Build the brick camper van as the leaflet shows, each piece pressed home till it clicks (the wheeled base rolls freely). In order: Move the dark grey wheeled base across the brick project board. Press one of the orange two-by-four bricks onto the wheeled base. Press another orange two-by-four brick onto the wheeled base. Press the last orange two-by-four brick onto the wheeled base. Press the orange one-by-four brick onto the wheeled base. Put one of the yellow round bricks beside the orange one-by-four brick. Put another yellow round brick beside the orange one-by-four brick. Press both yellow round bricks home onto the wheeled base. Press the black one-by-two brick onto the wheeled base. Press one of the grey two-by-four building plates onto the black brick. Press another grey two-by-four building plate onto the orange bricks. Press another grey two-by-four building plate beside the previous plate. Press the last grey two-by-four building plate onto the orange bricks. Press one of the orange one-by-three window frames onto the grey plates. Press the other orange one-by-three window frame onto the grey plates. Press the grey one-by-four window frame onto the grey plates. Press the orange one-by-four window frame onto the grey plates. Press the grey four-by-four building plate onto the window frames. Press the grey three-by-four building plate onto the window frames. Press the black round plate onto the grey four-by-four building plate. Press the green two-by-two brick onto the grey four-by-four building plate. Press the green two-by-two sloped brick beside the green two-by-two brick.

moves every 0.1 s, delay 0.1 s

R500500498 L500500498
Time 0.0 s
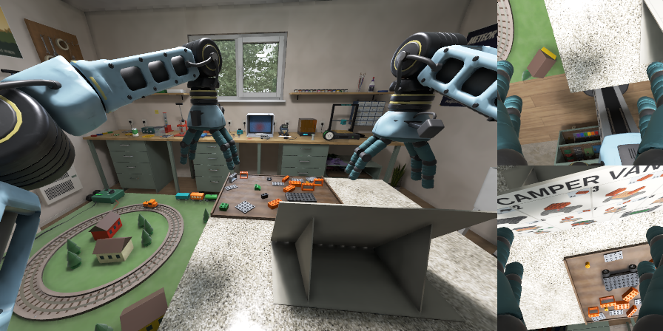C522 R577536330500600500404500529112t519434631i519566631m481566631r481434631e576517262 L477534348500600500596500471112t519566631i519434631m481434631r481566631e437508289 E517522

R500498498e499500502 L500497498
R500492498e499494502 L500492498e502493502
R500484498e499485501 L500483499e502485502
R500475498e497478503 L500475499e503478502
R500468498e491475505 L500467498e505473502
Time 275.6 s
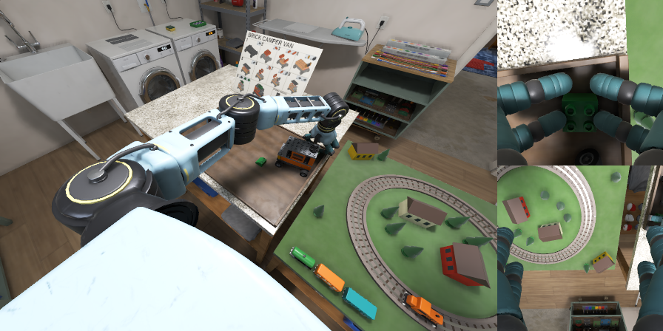C552 R612524297500600500424500565112t519434631i519566631m481566631r481434631e584505235 L575624368518597517567501426011t519514608i519487607m481482608r481519608e495558329 E540553

Lt500498500i500502499m500504499r500496499
Li500503499m500505498r500495498
Lt500498500i500503499m500506498r500494498
Lt500498499i500503499m500507497r500493497
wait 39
L499496499
L499488499
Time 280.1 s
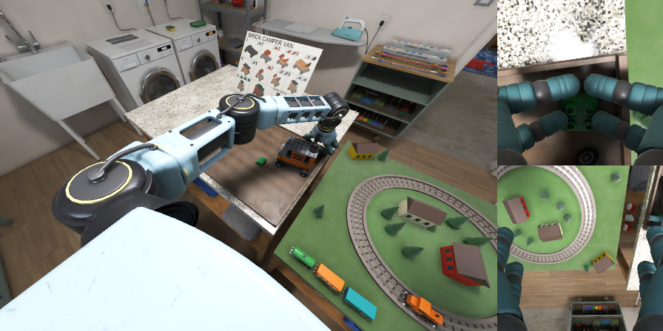C552 R612524297500600500424500565112t519434631i519566631m481566631r481434631e585505235 L575623368518597517567501426002t519510607i519492606m481482608r481518608e495558329 E540553

L498471498500502499500
L496450495500505499500
L492435491500511500500
L487430487500518500500
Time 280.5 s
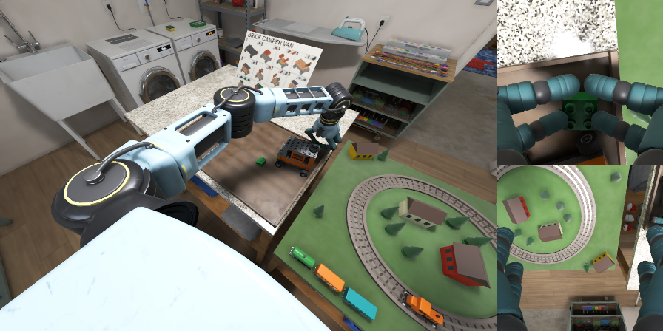C552 R612524297500600500424500565112t519434631i519566631m481566631r481434631e584504235 L574614368519597517565500424002t519510607i519492606m481482609r481518609e492555330 E540553

L482434482500527500500
L478442477499535500500
L474455473499541501500
L472468471499544501500
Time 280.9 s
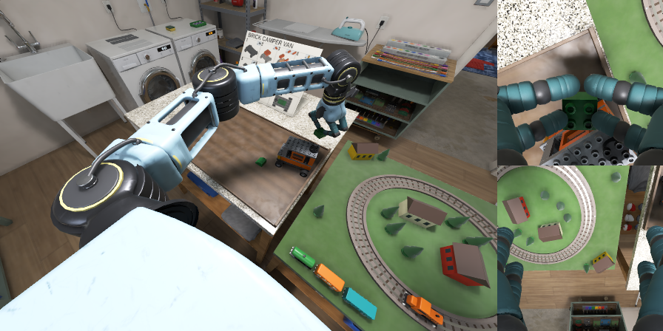C552 R612524297500600500424500565112t519434631i519566631m481566631r481434631e584505235 L569594362523597510540500408002t519510607i519492606m481482609r481518609e483546335 E540553

L471481470500546501500
L472492470499547500500
L473504471499545501500
L475514473499542501500
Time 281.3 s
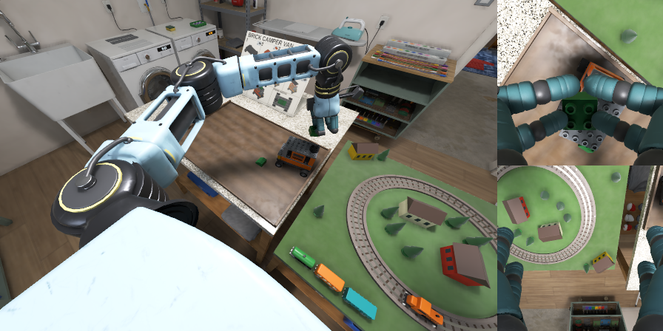C552 R612524297500600500424500565112t519434631i519566631m481566631r481434631e585505235 L560587353525597499491501400002t519510607i519492606m481482609r481518609e473544338 E540553

L480521478499534501500
L486522485499523500500
L492518491499513500500
hold
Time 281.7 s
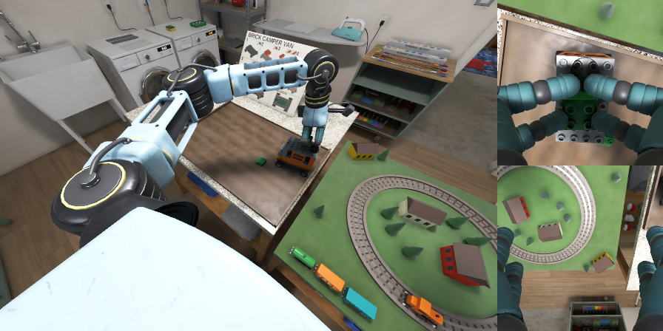C552 R612524297500600500424500565112t519434631i519566631m481566631r481434631e585505235 L554594346522597490457500410002t519510607i519492606m481482609r481518609e467548339 E540553

hold
L499501498500501500500
hold
hold
hold
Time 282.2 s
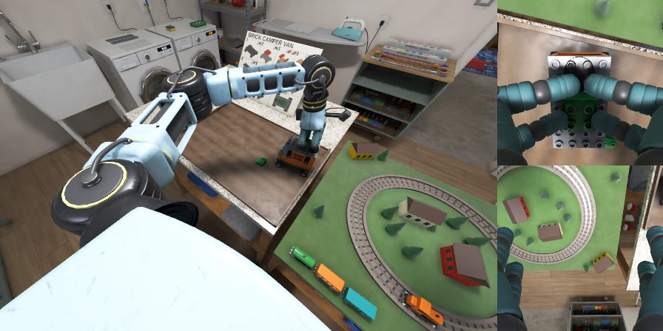C552 R612524297500600500424500565112t519434631i519566631m481566631r481434631e585505235 L554596346522597488454500411002t519510607i519492606m481482609r481518609e466549340 E540553

hold
hold
L500499499
L501499499
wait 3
L500499498
L501500497501500501500
hold
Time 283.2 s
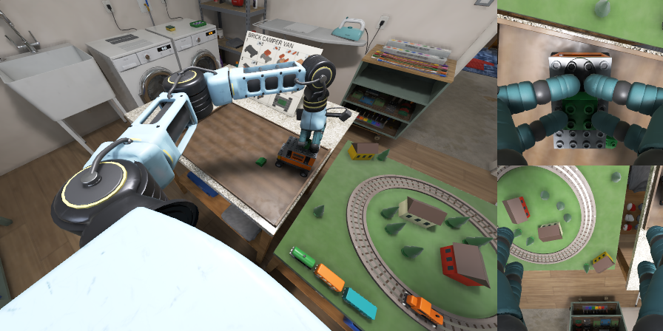C552 R612524297500600500424500565112t519434631i519566631m481566631r481434631e585505235 L554596346522597488454500411002t519510607i519492606m481482609r481518609e466549340 E540553

L501501498
L500501499
hold
L499502499
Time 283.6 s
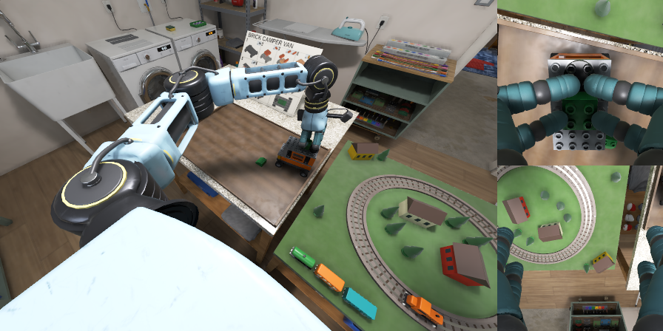C552 R612524297500600500424500565112t519434631i519566631m481566631r481434631e585505235 L554596345521597489454500411002t519510607i519492606m481482609r481518609e467549339 E540553

L499503499
L500505499
L500507500
L500509500
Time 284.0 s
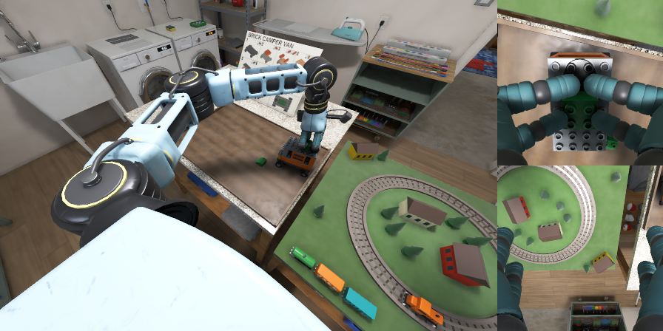C552 R612524297500600500424500565112t519434631i519566631m481566631r481434631e585505235 L554597346521597489454500411002t519510607i519492606m481482609r481518609e467550339 E540553

L500511500
hold
hold
L499504500
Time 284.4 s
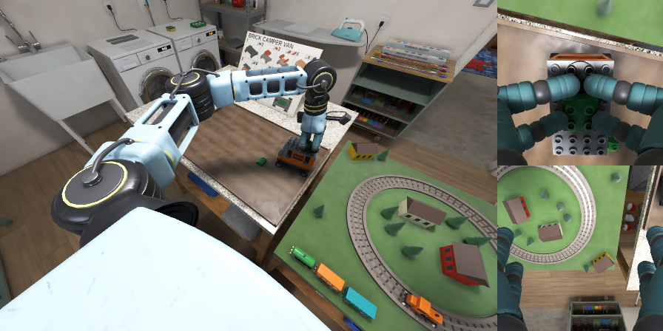C552 R612524297500600500424500565112t519434631i519566631m481566631r481434631e585505236 L555598346521597490454501411002t519510607i519492606m481482608r481518608e468550340 E540553

L499500499
L499499499
hold
hold
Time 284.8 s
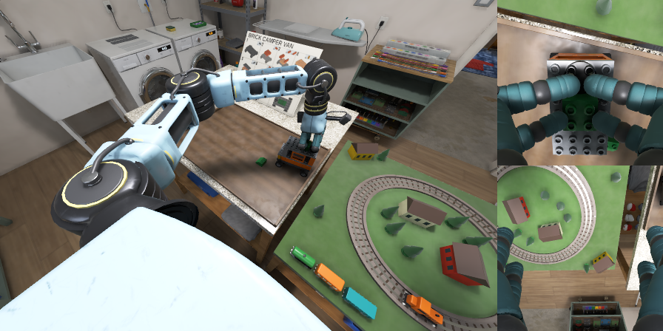C552 R612524297500600500424500565112t519434631i519566631m481566631r481434631e585505235 L555598346521597490454500411002t519510607i519492606m481482608r481518608e468550340 E540553

hold
hold
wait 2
Lt500505501i500494501m500502498r500498498
L500499499t500511502i500487503m500497500r500503500
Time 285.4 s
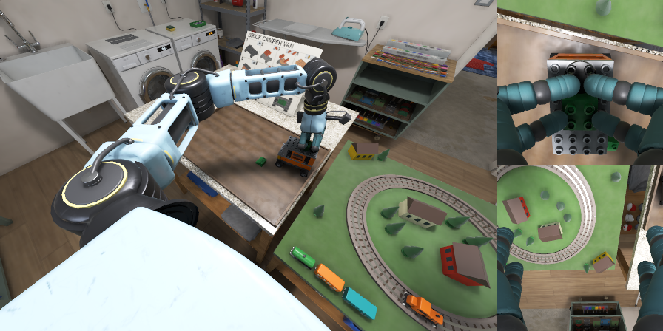C552 R612524297500600500424500565112t519434631i519566631m481566631r481434631e585505235 L554598346521597489454500411002t519510607i519492606m481482609r481518608e467550339 E540553

Lt500513502i500485503m500494500r500506500
Lm500493501r500507501
Lm500496501r500504501
hold
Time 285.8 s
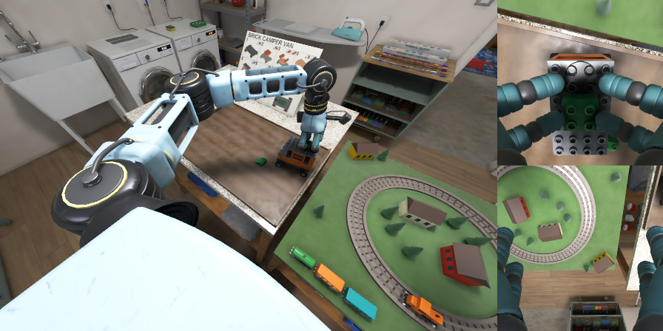C552 R612524297500600500424500565112t519434631i519566631m481566631r481434631e585505235 L554598346521597489454500411027t519523609i519479609m481478608r481522608e467550339 E540553

hold
L498497499
L497490499
L489481500502501502500
L472474504504504507500e489483501
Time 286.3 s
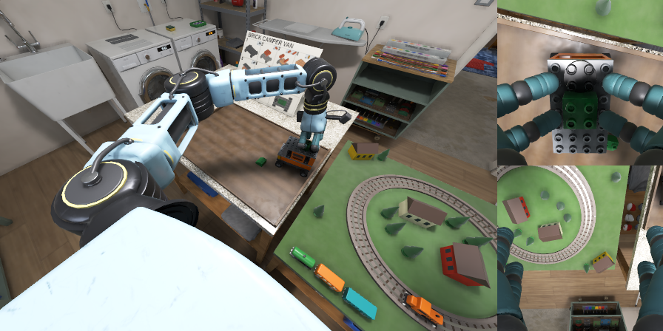C552 R612524297500600500424500565112t519434631i519566631m481566631r481434631e585505235 L554597346521597489454500411031t519524609i519477609m481476609r481524609e467550339 E540553

Re499503504 L453474507507507512500
L439485510509509516500
L432500510510510517500
L431515511510510517500
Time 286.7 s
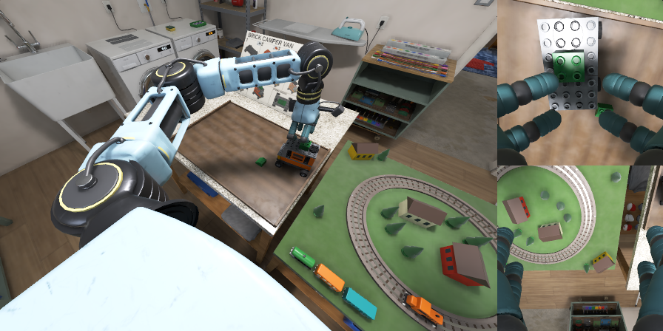C552 R612524297500600500424500565112t519434631i519566631m481566631r481434631e584505235 L542590348511599495448501414031t519524609i519477609m481476609r481524609e460545340 E540553

L434528511510510517500
L440540509510509515500
L449550507509508513500
L461555505507506510500
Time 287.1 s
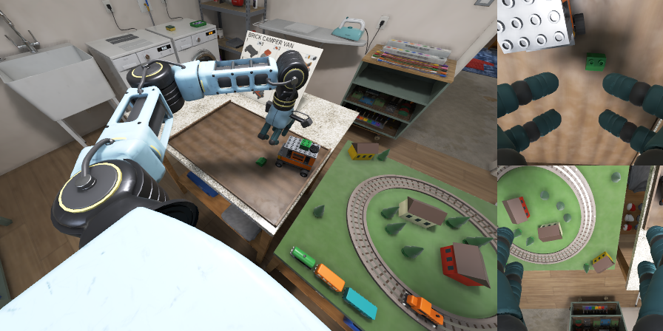C552 R612524297500600500424500565112t519434631i519566631m481566631r481434631e585505235 L521597352494600506440501420031t519524609i519477609m481476609r481524609e448546339 E540553

L474552503505504507500
L485542501
L493529499
hold
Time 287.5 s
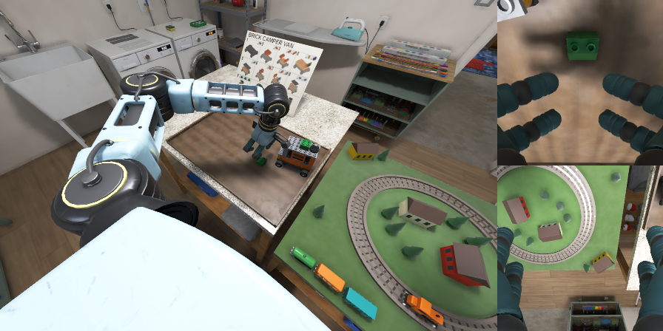C552 R612524297500600500424500565112t519434631i519566631m481566631r481434631e585505235 L511613354486598513435500424032t519524609i519476609m481476609r481524609e443551338 E540553

hold
hold
hold
L500506499
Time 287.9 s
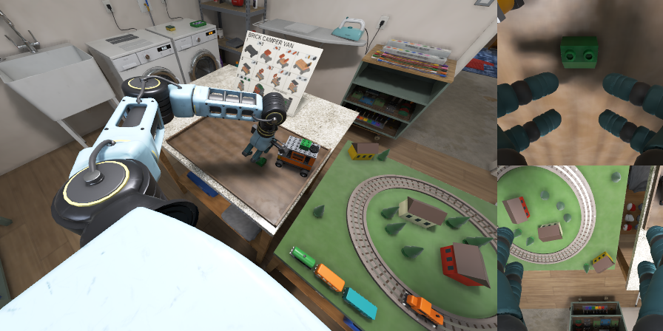C552 R612524297500600500424500565112t519434631i519566631m481566631r481434631e585505235 L510617354485598513435500424032t519524609i519476609m481476609r481524609e443552338 E540553

L500512499500499500500
L500517499e505503501
L500517499500498500500
L500512499
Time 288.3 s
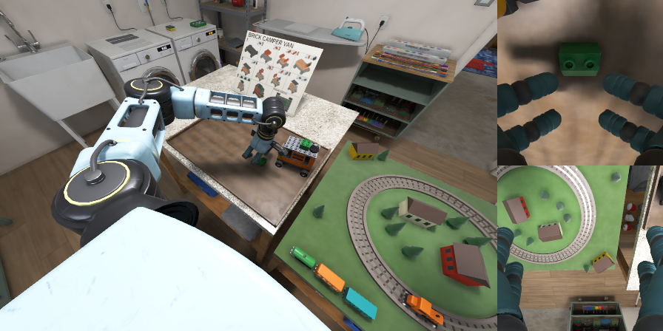C552 R612524297500600500424500565112t519434631i519566631m481566631r481434631e585505235 L510621354485598513436500424032t519524609i519476609m481476609r481524609e443553338 E540553

hold
hold
hold
hold
L500500499t500488500i500511500m500512500r500488500
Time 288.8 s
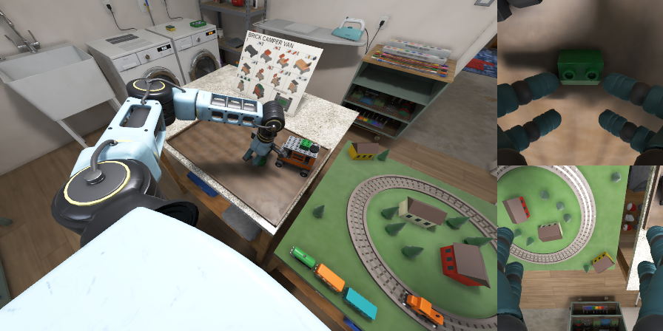C552 R612524297500600500424500565112t519434631i519566631m481566631r481434631e585505235 L510624354485598513437500423032t519524609i519476609m481476609r481524609e444553338 E540553

Lt500498500i500502499m500503499r500497499
Lt500497500i500504500m500504500r500496500
Lt500502500i500499500m500505500r500495500
Lm500505500r500495500
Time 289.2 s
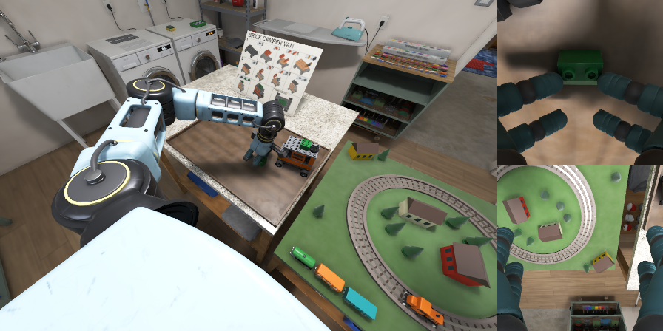C552 R612524297500600500424500565112t519434631i519566631m481566631r481434631e585505235 L510624354485598513436500423024t519520609i519480609m481481609r481519609e444553338 E540553

Lm500505500r500495500
Lt500499499i500501499m500500499r500500499
Lt500497498i500504498m500502498r500498498
Li500505498
Lt500497499
Lm500502499r500498499
Lt500497500i500504499m500502499r500498499
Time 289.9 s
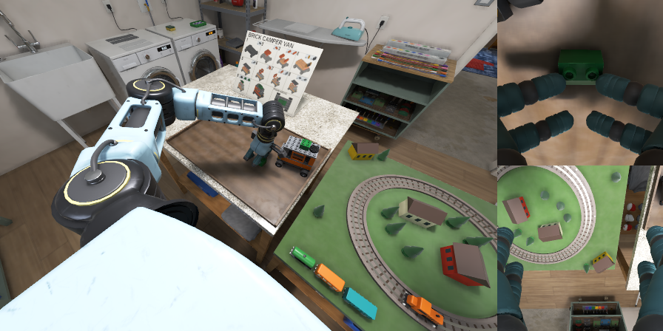C552 R612524297500600500424500565112t519434631i519566631m481566631r481434631e585505235 L510624354485598512437500423021t519518608i519482608m481487607r481513607e444553338 E540553

L499495499t500497499i500505498m500503499r500497499
L499487499t500496499i500506498m500503499r500497499
L501472499t500496498i500507496m500503498
L504453499i500506497m500502499
L510439499500498501500t500497499i500504498m500499501r500501501
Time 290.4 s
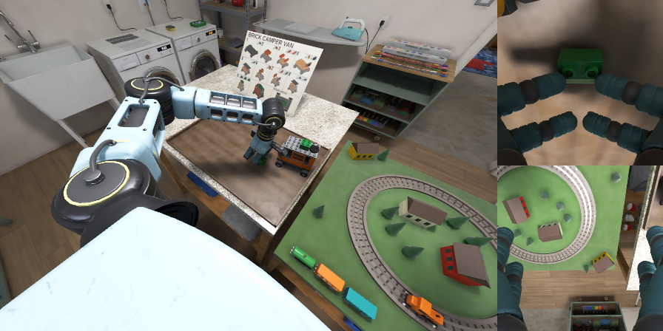C552 R612524297500600500424500565112t519434631i519566631m481566631r481434631e585505235 L510620354485598512436500423020t519518608i519482609m481490606r481510606e443552338 E540553

L519432498500496501500i500505498
L532437498500493501500i500506497m500499501r500500501
L545447499500490500500t500496498i500507496m500501499r500499499
L555465499500488500500m500502499r500498499
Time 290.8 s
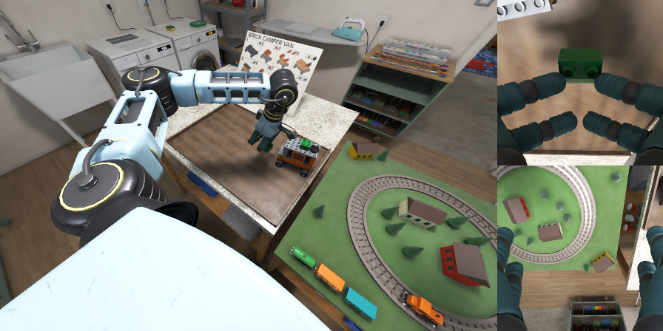C552 R612524297500600500424500565112t519434631i519566631m481566631r481434631e585505235 L515601354484598512439500421020t519518609i519482609m481490607r481510607e448547339 E540553

L558484499500487500500i500507496
L550499499501489500500t500495497e554496496
Re499502502 L536509499501492500500
L520511499
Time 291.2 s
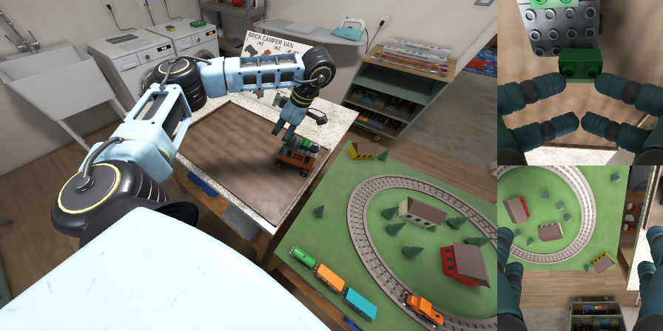C552 R612524297500600500424500565112t519434631i519566631m481566631r481434631e584505235 L532593354482598509450499413020t519518609i519482609m481492606r481509606e466543339 E540553

L509507499
Lt500496498m500499500r500501500
Lt500498499i500504498m500497502r500502502
Lr500503502
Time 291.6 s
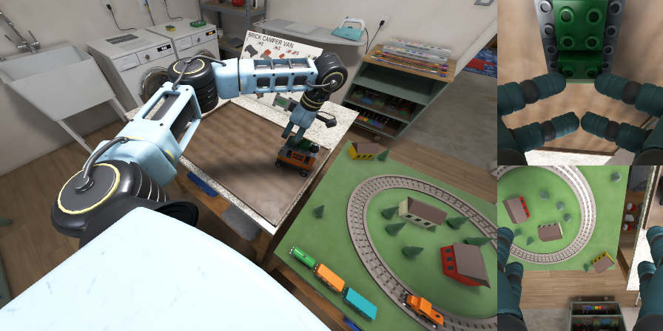C552 R612524297500600500424500565112t519434631i519566631m481566631r481434631e584505235 L537595354482598509454500411020t519518609i519482609m481492606r481509606e471543339 E540553

hold
hold
L500501498500500498500r500501500
L501501498499499496500
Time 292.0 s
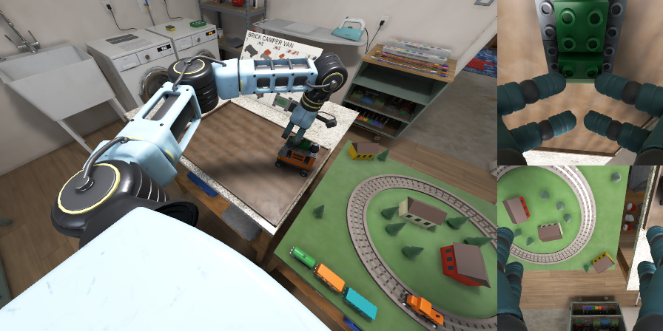C552 R612524297500600500424500565112t519434631i519566631m481566631r481434631e584505235 L537596354482598509454500411020t519518609i519482609m481489607r481511608e471543339 E540553

L501502498
L501501498
L501501498500500499500
L500501498
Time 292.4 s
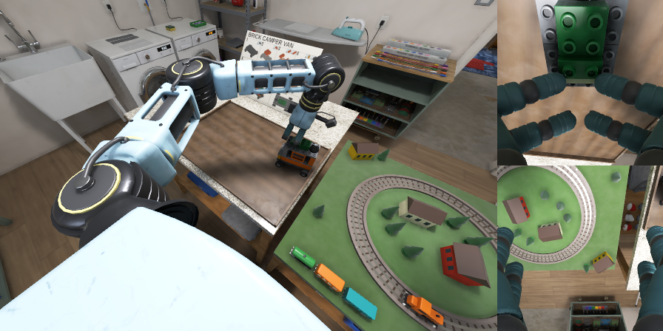C552 R612524297500600500424500565112t519434631i519566631m481566631r481434631e584505235 L538596354485599508454501411020t519518609i519482609m481489608r481512608e470544339 E540553

L500502498
L499503499
L500505499
L500507500
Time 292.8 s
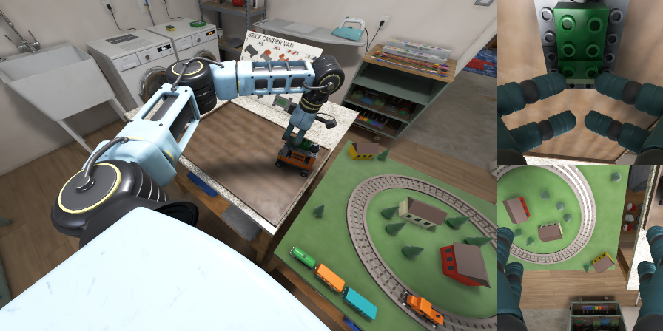C552 R612524297500600500424500565112t519434631i519566631m481566631r481434631e584505235 L538597354486599508454501411020t519518609i519482609m481489608r481512608e470544339 E540553

L500510500
L500511501t500497499m500501499r500499499
L499510501i500505498r500498499
L499508501t500496499i500506498m500502499
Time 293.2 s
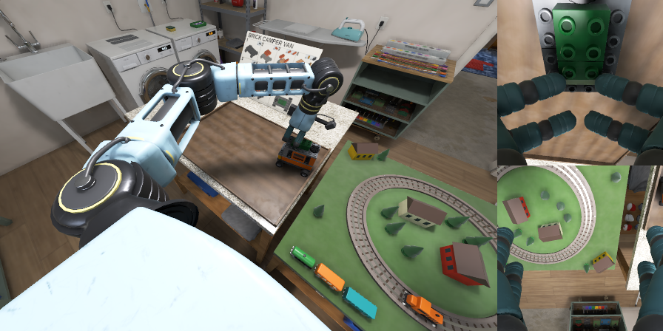C552 R612524297500600500424500565112t519434631i519566631m481566631r481434631e585505236 L539598355486599508454501411020t519518608i519482608m481489607r481511607e470545340 E540553

L499504501m500502498r500498498
L499501500t500496499i500507497m500502498r500498498
L499500500
Lm500501500
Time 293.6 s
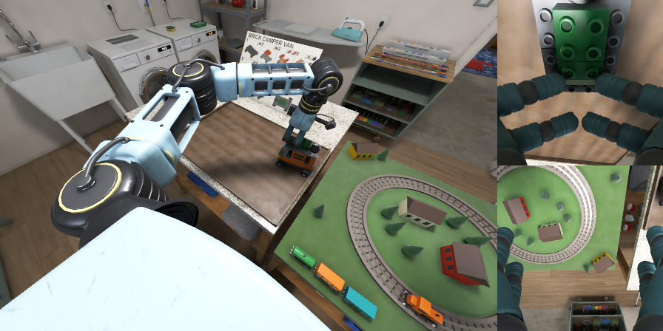C552 R613524297500600500424500565112t519434631i519566631m481566631r481434631e585505236 L539598354486599508454501411020t519518608i519482608m481491605r481509606e470545340 E540553

Lr500499500
hold
hold
hold
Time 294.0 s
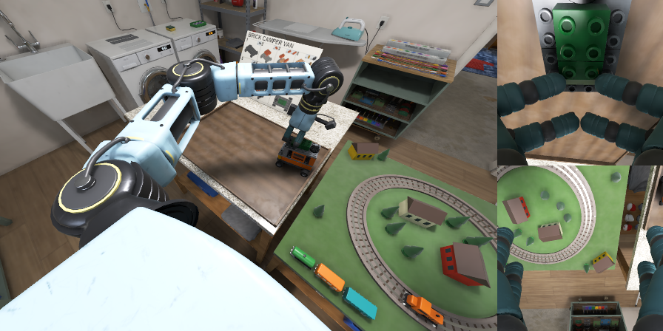C552 R612524297500600500424500565112t519434631i519566631m481566631r481434631e584505236 L538598354486599508454501411020t519518608i519482608m481492606r481508605e470545339 E540553

hold
L499500500t500498499i500504499
L499498500t500500499i500500499
L499491499t500502500i500498500m500498500r500502500
L499479499t500504500i500495500m500495500r500505500
L499458496t500508504i500492504m500485503r500515503
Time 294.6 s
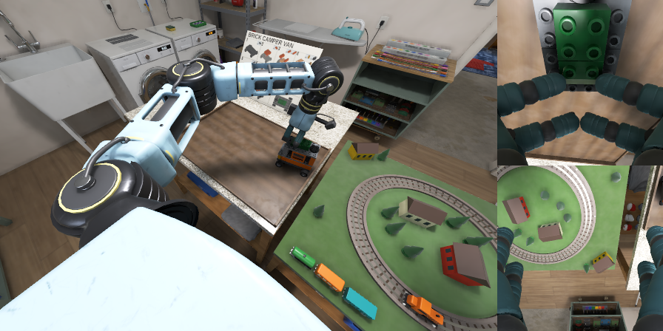C552 R612524297500600500424500565112t519434631i519566631m481566631r481434631e584505235 L538597354486599508454501411021t519519608i519482608m481492606r481508605e470544339 E540553

L500438492t500519515i500483514m500476512r500524512e503467495
L500426485t500512510i500484512e505452491
L501424477t500511507i500488508m500482511r500518511e505440485
L501441465i500494502e503449485
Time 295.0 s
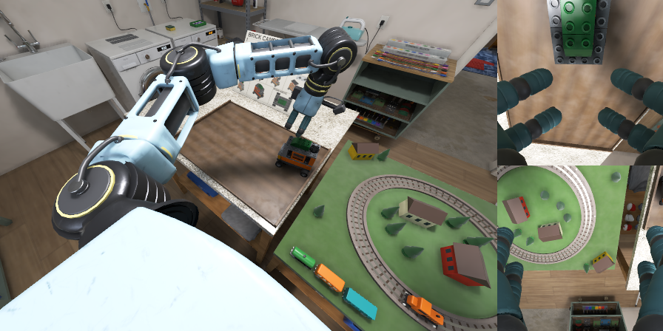C552 R612524297500600500424500565112t519434631i519566631m481566631r481434631e584505235 L538581352486599509454501411050t519534619i519468618m481473615r481527614e470536338 E540553

L501463456m500494503e502465488
L500487461r500503501
L500503472
L500508485
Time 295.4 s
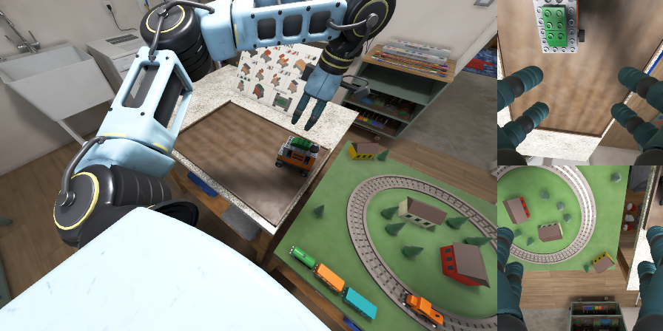C552 R612524297500600500424500565112t519434631i519566631m481566631r481434631e584505235 L539566341486599509454502411060t519538620i519462620m481463620r481537620e471522334 E540553

hold
hold
hold
hold
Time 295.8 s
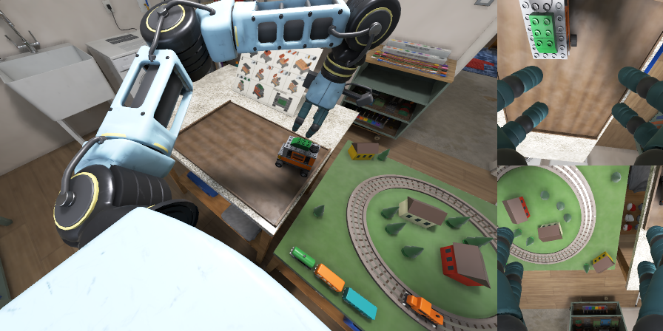C552 R612524297500600500424500565112t519434631i519566631m481566631r481434631e584505235 L539568337485599509454501411060t519538620i519462620m481463620r481538620e471523334 E540553

hold
hold
hold
hold
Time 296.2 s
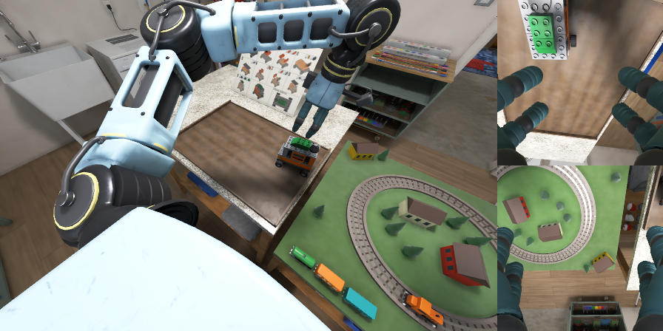C552 R612524297500600500424500565112t519434631i519566631m481566631r481434631e584505235 L539568337485599508454501411060t519538620i519462620m481463620r481538620e471523334 E540553

hold
hold
hold
hold
